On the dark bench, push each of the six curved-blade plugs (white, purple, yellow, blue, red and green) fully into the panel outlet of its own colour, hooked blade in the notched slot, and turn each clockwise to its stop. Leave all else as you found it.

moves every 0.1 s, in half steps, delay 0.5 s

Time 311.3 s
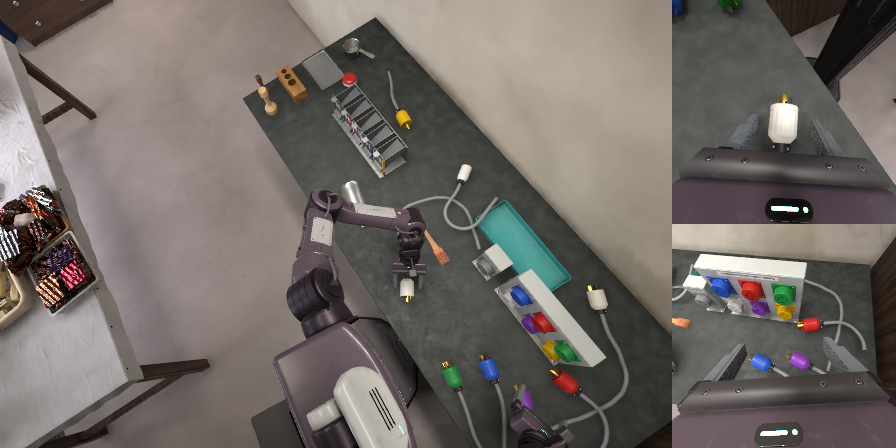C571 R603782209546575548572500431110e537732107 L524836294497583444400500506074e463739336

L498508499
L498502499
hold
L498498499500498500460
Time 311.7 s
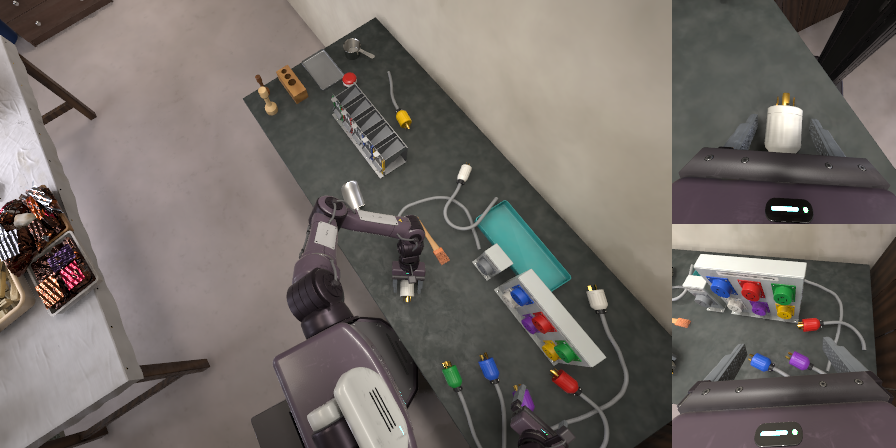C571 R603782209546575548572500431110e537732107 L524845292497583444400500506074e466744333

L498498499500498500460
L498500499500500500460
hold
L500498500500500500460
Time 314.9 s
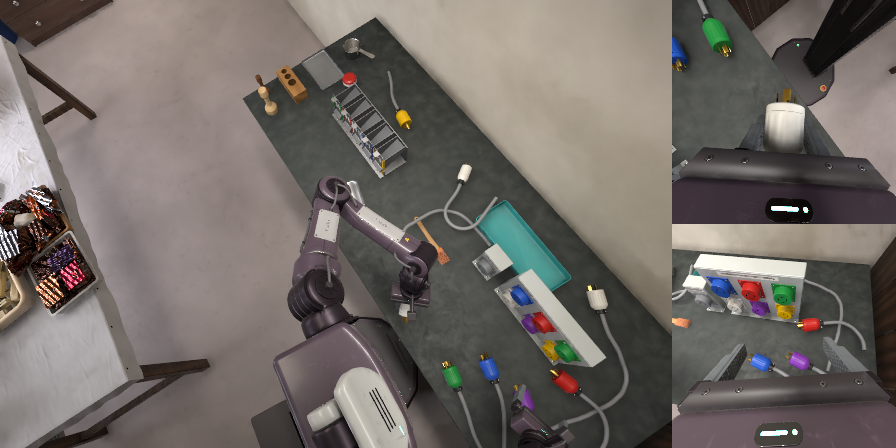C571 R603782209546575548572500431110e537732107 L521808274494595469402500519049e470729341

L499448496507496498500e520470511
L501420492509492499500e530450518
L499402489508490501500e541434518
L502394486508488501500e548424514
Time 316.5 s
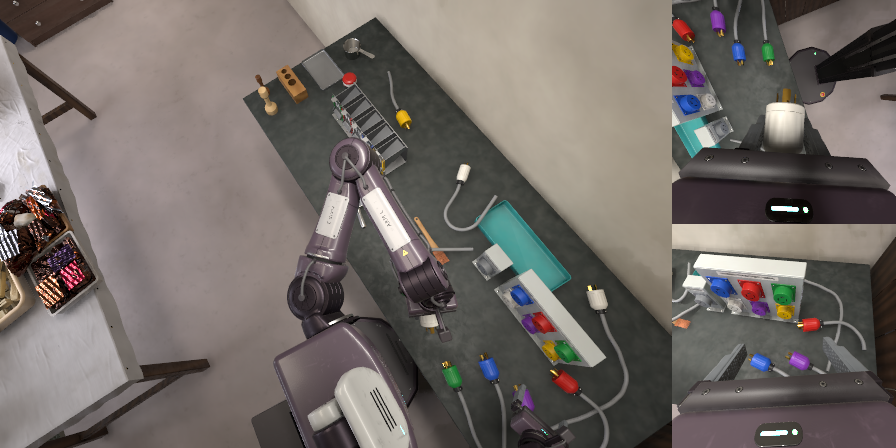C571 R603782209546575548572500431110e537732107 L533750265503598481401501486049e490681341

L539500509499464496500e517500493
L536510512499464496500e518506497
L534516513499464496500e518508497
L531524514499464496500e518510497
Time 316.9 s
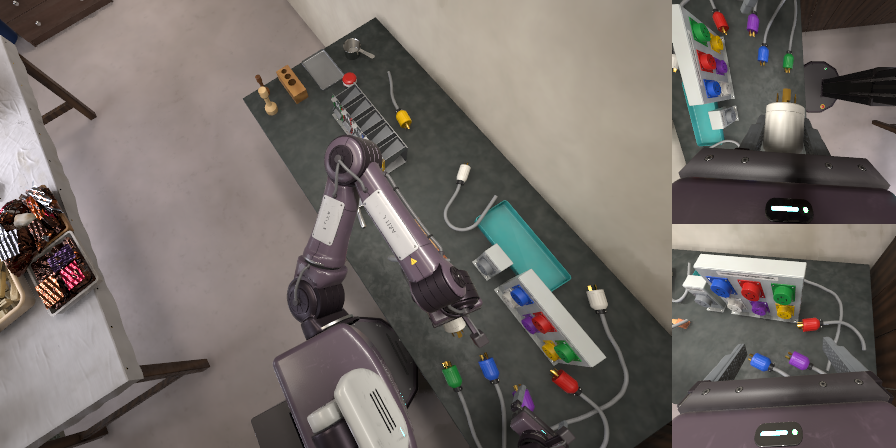C571 R603782209546575548572500431110e537732107 L544736262509598483408502460049e491664334

L530530516499464496500e519514500
L530534516499464496500e521518501
L530538516499464496500e523518499
L530540518497464495500e521520499
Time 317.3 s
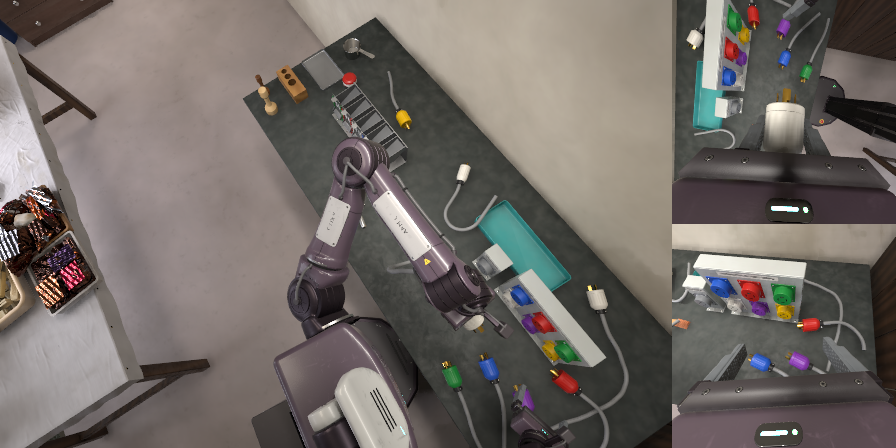C571 R603782209546575548572500431110e537732107 L552737264516598485421503439049e494664332

L528542518498464493500e521520499
L527546515500464494500e529522495
L527548513500464494500e532522492
L528552511498464493500e534532492
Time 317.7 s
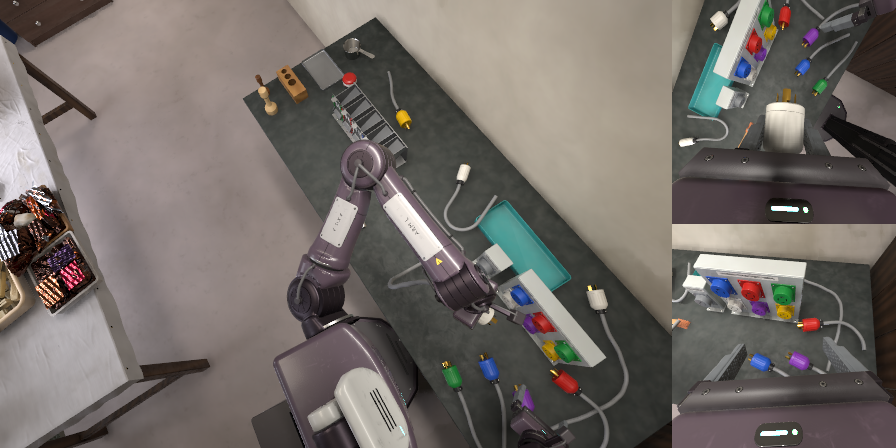C571 R603782209546575548572500431110e537732107 L561745267524596489444505417049e498667332

L527556509499466491500e537540491
L525560506501466492500e540540486
L526566504501464492500e545538479
L525572500501464490500e546540475
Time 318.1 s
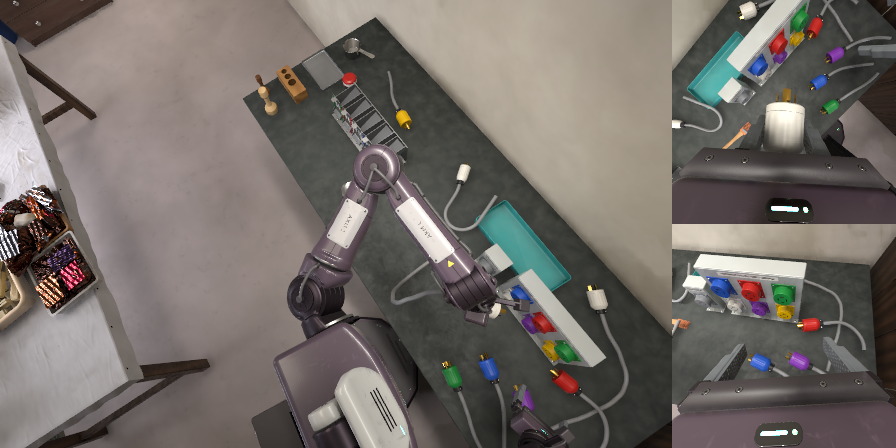C571 R603782209546575548572500431110e537732107 L568754270531595494466505406049e503672332

L523578495502466488500e548548469
L522588490502468486500e554558459
L521594488502468486500e550580457
L521598488504470487500e537610464
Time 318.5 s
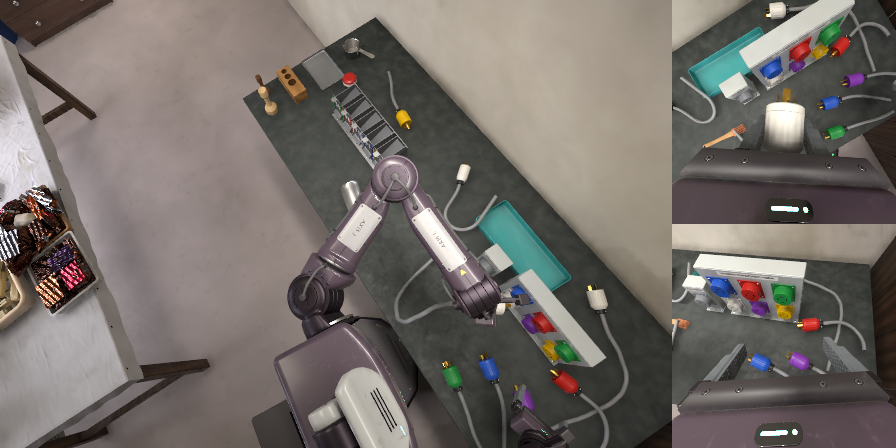C571 R603782209546575548572500431110e537732107 L576769272538593504496506400049e511680329

L518600491504472489500e518628466
L515602494503476491500e500628468
L512602496502478492500e488618473
L511596499500484494500e476600477
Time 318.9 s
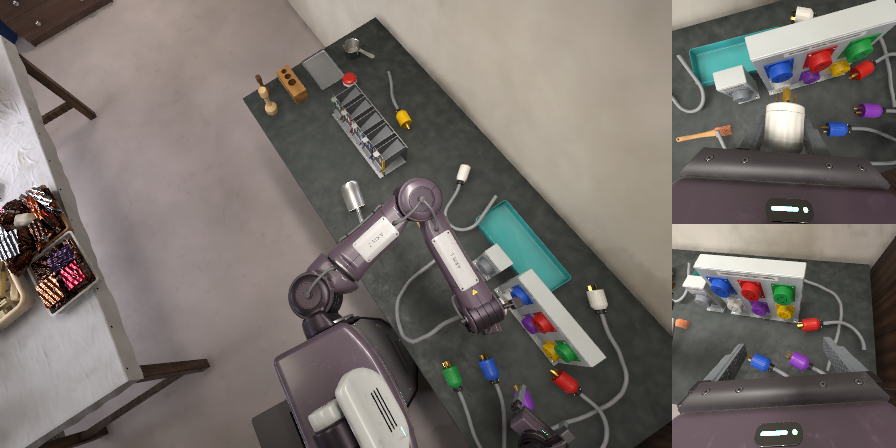C571 R603782209546575548572500431110e537732107 L582788271544588516523506403049e522691322

L508592502499490497500e472582482
L508582509500492500500e474564483
L509568511500494500500e481548481
L515550513500496500500
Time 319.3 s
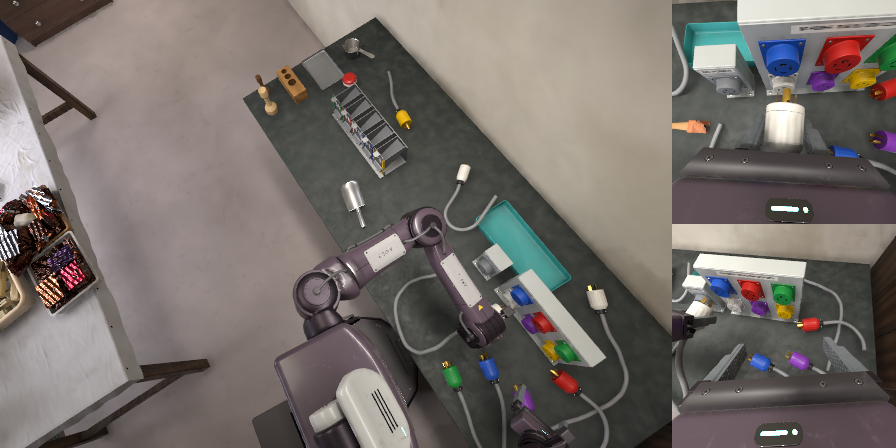C571 R603782209546575548572500431110e537732107 L587810269547584528543506410049e526717314

L518534514
L519516513498500499500
L517504512
hold
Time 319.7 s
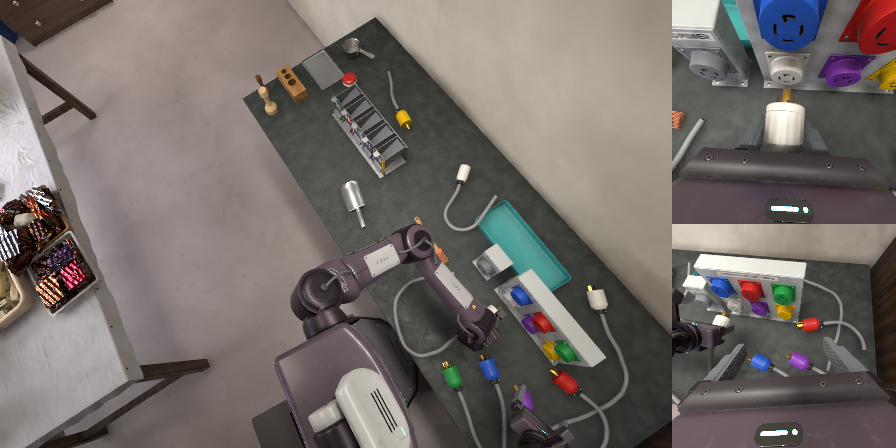C571 R603782209546575548572500431110e537732107 L589830270546583533551505414049e521736309

L501496503
hold
hold
L503498505
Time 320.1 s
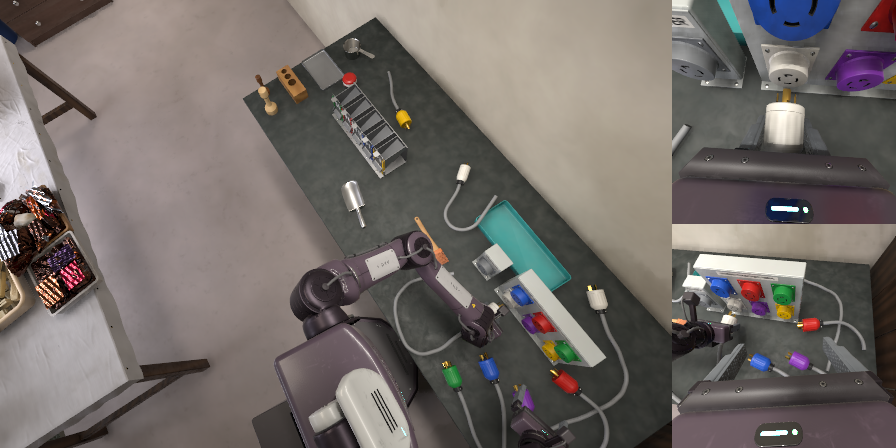C571 R603782209546575548572500431110e537732107 L593837272545583533553505415049e521739305

L510498509
L508498507
L503498505
L501498504
L503496505
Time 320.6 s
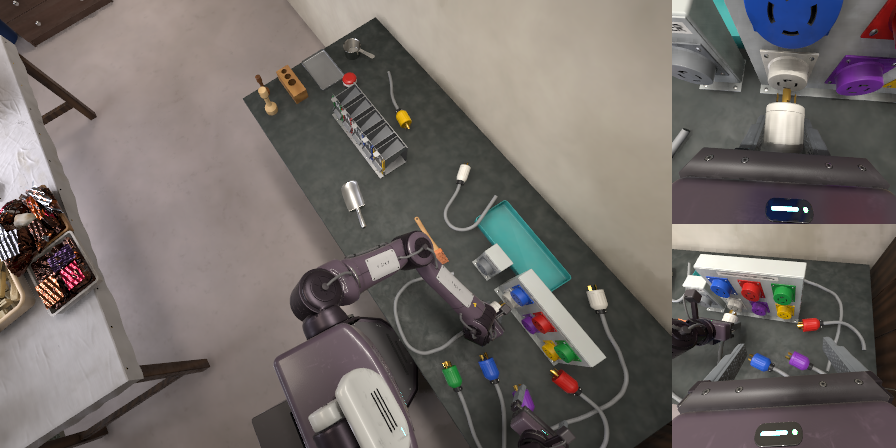C571 R603782209546575548572500431110e537732107 L595837273546583533553505415049e521739305

L503496503
L503498503
L501498504
hold
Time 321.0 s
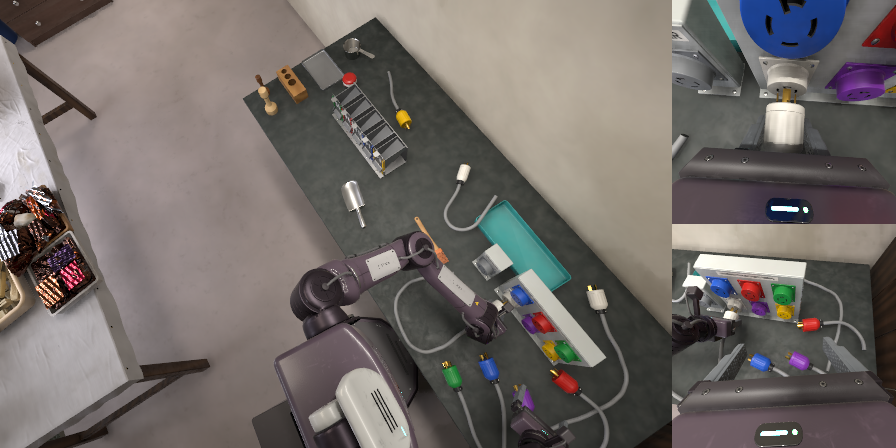C571 R603782209546575548572500431110e537732107 L597837275546583533553505415049e522739305

L497498501497500501500
hold
hold
L504498506
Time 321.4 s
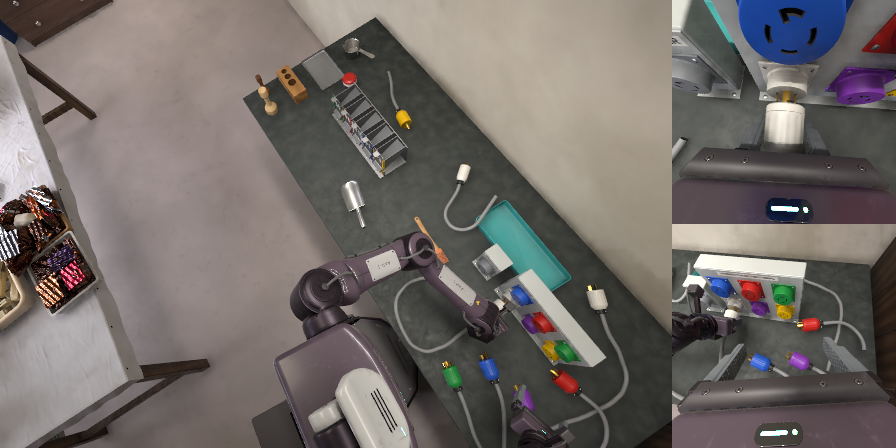C571 R603782209546575548572500431110e537732107 L598837275546583533553505415049e522739304

L511498510
L515496513500498500500
L514494515
L517492520501498498500
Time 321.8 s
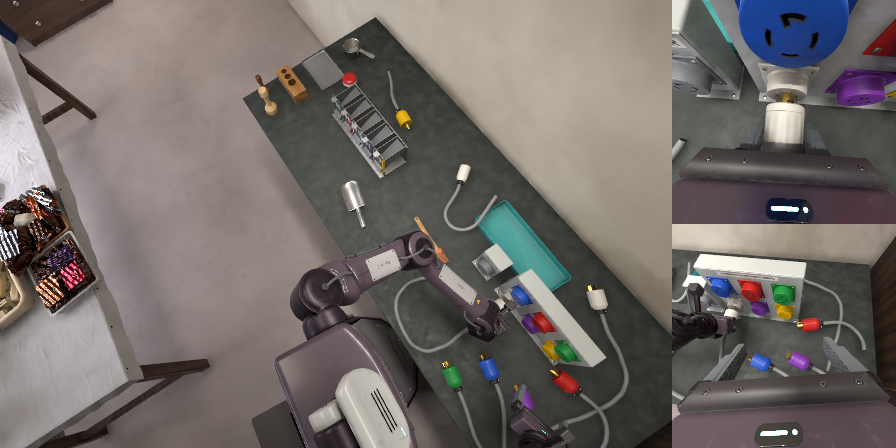C571 R603782209546575548572500431110e537732107 L598837276545583532552504415049e522739305

L524490525
L527490528503496497500
L529490528
hold
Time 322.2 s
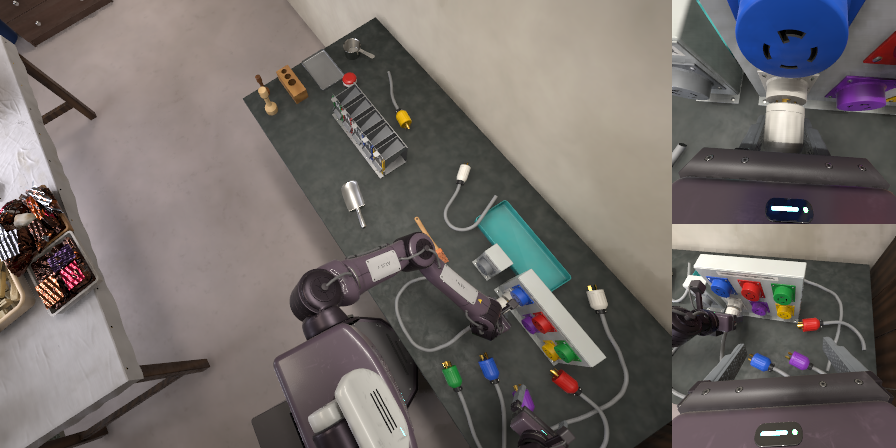C571 R603782209546575548572500431110e537732107 L600837277545583532553505415049e522738304

hold
hold
hold
L510492514502498494500e506492500
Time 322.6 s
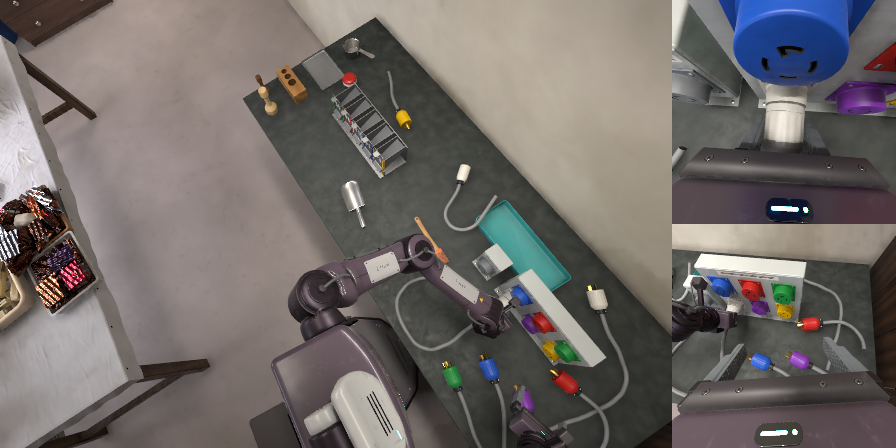C571 R603782209546575548572500431110e537732107 L602837278544584532552505415049e523738303

L503496505503498497500
L498498506511500504500
L498498508520500509500
L499498508527500513500
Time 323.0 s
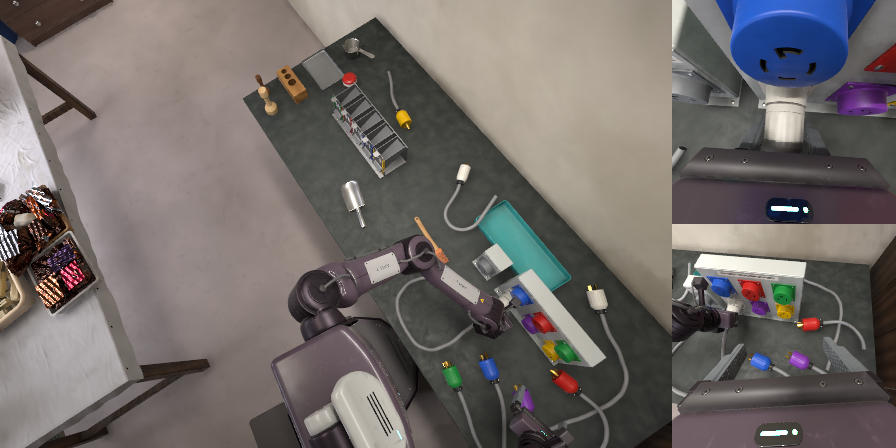C571 R603782209546574548572500431110e538732107 L602837278544584532552505415049e523739303

L497498509530500516500
L497496509529500516500
L498496508527500515500
L498496508529500516500
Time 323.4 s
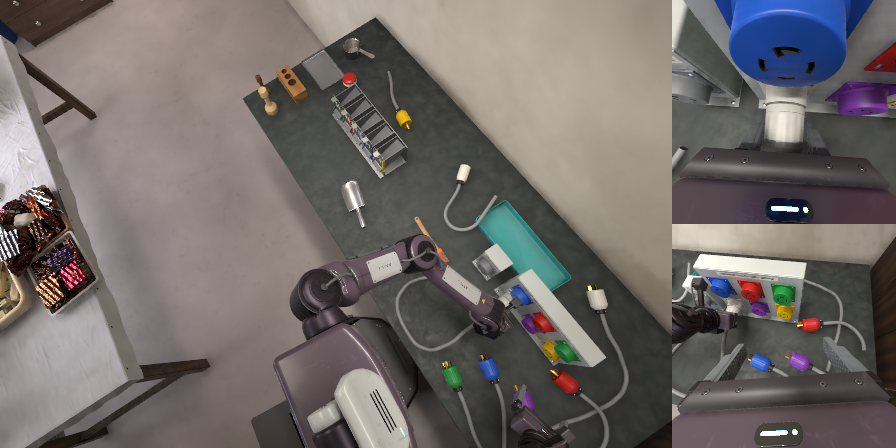C571 R603782209546575548572500431110e538732107 L602837278543584534552508415049e524738302

L498496508529500516500
L494496504518500510500
L491496501
hold
